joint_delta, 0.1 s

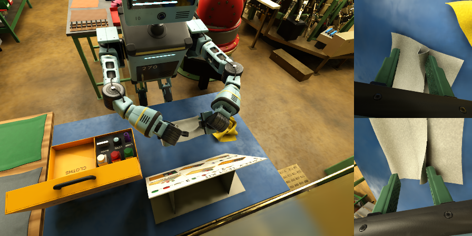R joints 116 8 -97 53 -63 108 -43, 518 -79 32, -58 -1 -82, 82 0 -58, 40. L joints 116 19 -96 62 116 -108 -44, 513 142 36, -59 0 -81, 81 1 -59, 40. Torso joints 382. Base. Camera 991 -206 812, -56 23 -80, 31 95 6

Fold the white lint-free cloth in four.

R511509501521487482508500 L508511505520486520503500
